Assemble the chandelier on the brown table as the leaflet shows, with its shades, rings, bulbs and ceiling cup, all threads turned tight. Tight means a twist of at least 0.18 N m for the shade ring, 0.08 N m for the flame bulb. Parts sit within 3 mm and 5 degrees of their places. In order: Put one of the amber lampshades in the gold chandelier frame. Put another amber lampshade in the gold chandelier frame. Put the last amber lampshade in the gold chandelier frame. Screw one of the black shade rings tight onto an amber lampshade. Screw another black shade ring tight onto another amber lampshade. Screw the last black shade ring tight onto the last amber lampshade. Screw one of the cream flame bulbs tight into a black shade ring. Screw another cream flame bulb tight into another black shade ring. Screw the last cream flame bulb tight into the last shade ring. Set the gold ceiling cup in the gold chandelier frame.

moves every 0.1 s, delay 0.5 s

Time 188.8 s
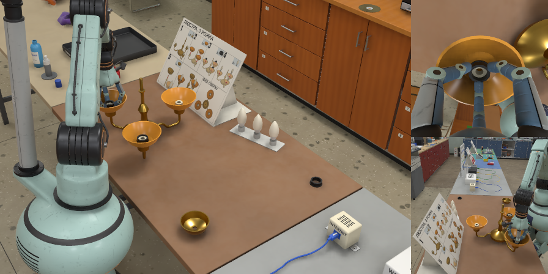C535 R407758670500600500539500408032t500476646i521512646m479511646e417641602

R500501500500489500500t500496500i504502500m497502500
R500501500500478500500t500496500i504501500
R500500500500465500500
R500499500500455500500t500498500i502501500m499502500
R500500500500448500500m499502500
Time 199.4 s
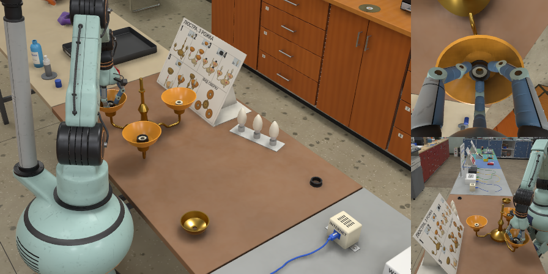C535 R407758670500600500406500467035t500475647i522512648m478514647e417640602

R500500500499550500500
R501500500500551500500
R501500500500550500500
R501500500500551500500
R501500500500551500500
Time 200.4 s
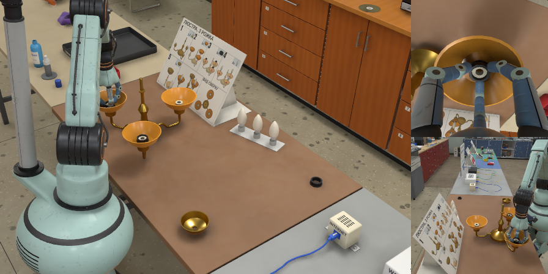C535 R407758670500600500495500600032t500476645i521512646m479513646e417641602

R500500499500550500500
R500500500499549500500
R500500500499550500500
R500500499500551499500i483493492m514490493
R500500499500550499500
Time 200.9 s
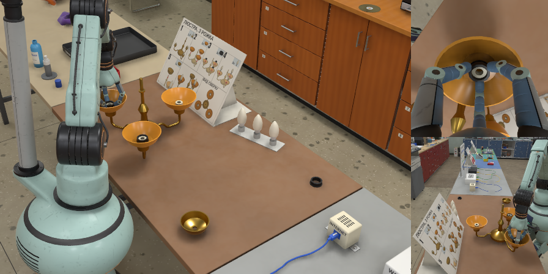C535 R407758670500600500579500562032t500476645i521511646m479512646e417641602

R500500499500550500500
R500500500500551500500
R500500500500550500500
R500500500500543500500
R500500500500534500500
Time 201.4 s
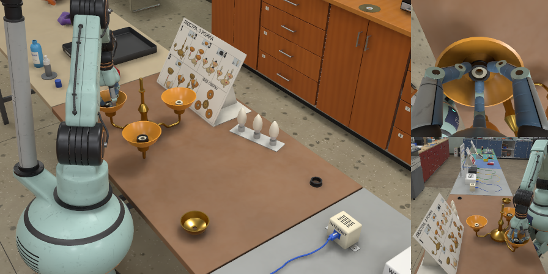C535 R407758670500600500596500473032t500476645i521511646m479512646e416641602

R500500500500519500500
R500500500500506500500
hold
hold
R500500500500498500500t500506498i492496497m508495497
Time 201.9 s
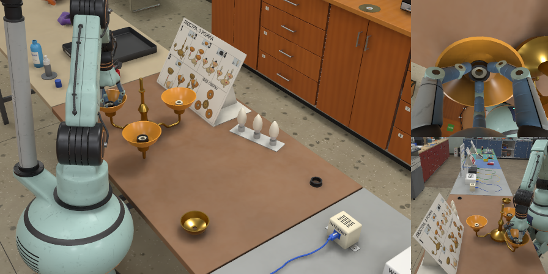C535 R407758670500600500544500410032t500476645i520512646m479512646e417641602

R500500500500495500500t500499500i500499500m501500500
R500500500500492500500t500498500i502501500m498501500
R500500500500489500500t500496500i504502500m497502500
R500500500500478500500
R500500500500465500500i502501500
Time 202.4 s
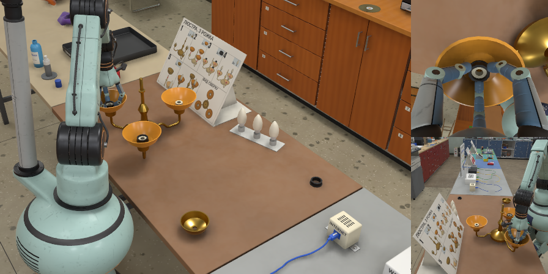C535 R407758670500600500540500408032t500476645i520512646m478512646e417641602

R500500500500455500500i503502500m499501500
R500500500500448500500t500499500m499502500
R500500500500446500500t500499501
R500500500500446500500t500499501m499501500
R500500500500446501500
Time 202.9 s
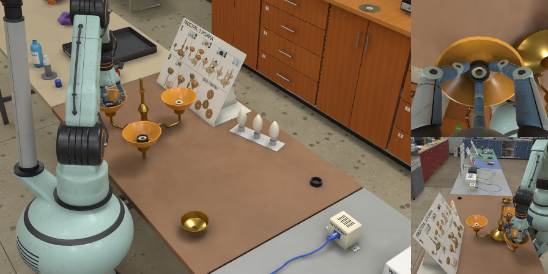C535 R407758670500600500564500423041t500471646i524514646m475513646e417641602

R500500500500445501500t500499500
R500500500500445500500
R500500500500445500500
R500500500500446500500
R500500500500446500500
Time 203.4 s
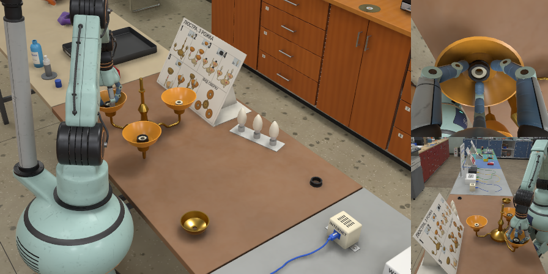C535 R407758670500600500598500520045t500470647i526515646m474515646e417641602

R500500500500445500500
R500500500500445501500
R500500500500446501500
R500500500500445500500
R500500500500446500500
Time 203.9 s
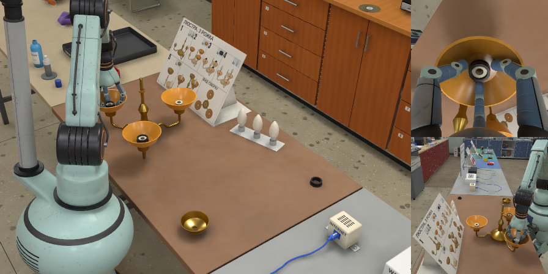C535 R407758670500600500534500594046t500469647i527516646m473515646e417641602

R500500500500445500500
R500500500500445500500
R500500500500445500500
R500500500500445500500
R500500500500448500500
